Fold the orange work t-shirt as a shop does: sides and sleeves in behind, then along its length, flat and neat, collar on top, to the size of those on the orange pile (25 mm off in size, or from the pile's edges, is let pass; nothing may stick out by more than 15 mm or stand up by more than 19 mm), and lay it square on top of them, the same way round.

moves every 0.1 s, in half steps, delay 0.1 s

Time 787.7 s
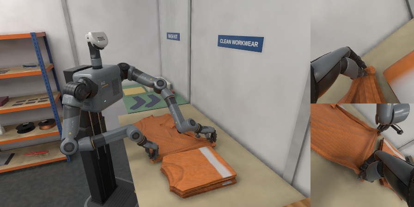C521 R482687496495600499596505529000t517538625i524553625m506552627r487547621e375639467 L586680525535593509410536475002t516464625i524446626m506447626r487452621e501597577

L481480495500500504500
L470474490499500507500
L461470488499500507500i499512496
L455474486
L453482484500500500500
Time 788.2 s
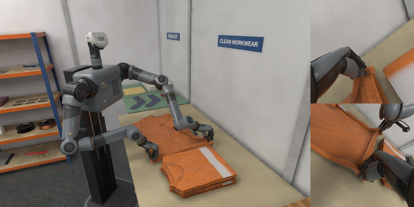C521 R482688496495600499596505529000t517538625i524553625m506552627r487547621e375639468 L578674523531595508409532475001t516464625i524446626m506447626r487452621e505589582

L450488483501500497500
L449494482502500495500
L448504484502500495500e498500490
L448512484502500495500e496506489
L451520485501500493500e493516483
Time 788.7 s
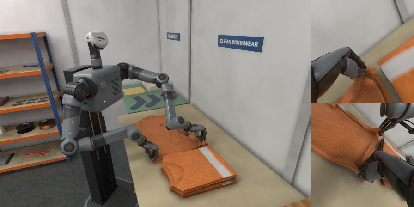C521 R481688496495600499596505529000t517538625i524553625m506551627r487547621e375639468 L565673518534593509410536475001t516465625i524447626m506447626r487452621e505588581

L454528486501500493500
L458528487502500495500
L461528490502500495500
L467528492502500495500
L474526493
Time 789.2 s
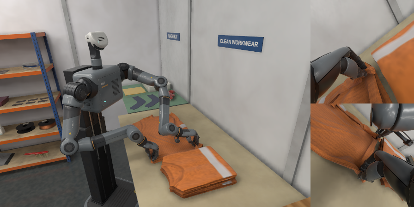C521 R482688496495600499596505529000t517538625i524553625m506551627r487547621e375639467 L553680515540591511412541476001t516465625i524447626m506446626r487452621e502595576

L481524495
L487520494
L493516499
L494512500
L496506500
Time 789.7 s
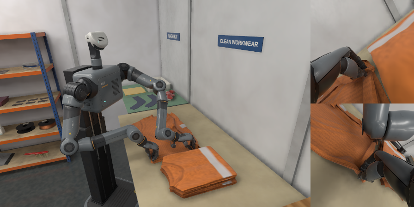C521 R482688496495600499596505529000t517538625i524553625m506551627r487547621e375639467 L550685514541591511413542476001t516465625i524447626m506446626r487452621e500599575

hold
hold
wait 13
L500500500498500505500t502479493i499509496m500506497r500499500
L500500500496500512500t501492497i500499499m500498499r499491501e507486508
L497500499495500515500t501507498i501488499m500487499r499484500
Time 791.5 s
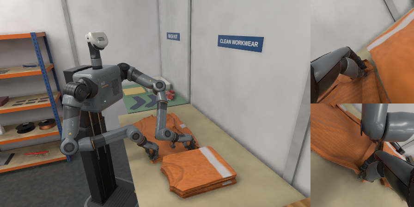C521 R481688496495600499596505529000t517538625i524553625m506551627r487547621e375639467 L549686514539591511412541476001t516464625i524447626m506446626r487451621e500599575

L496500500496500517500t501514499i501487499m500484499r498482501
L494502502496500517500t500516499i502484499m500486499r499489499
L493500499495500515500t500509500i501491500m500493499r499492499
L496500500495500515500t500503500m500498500
L495500498496500517500
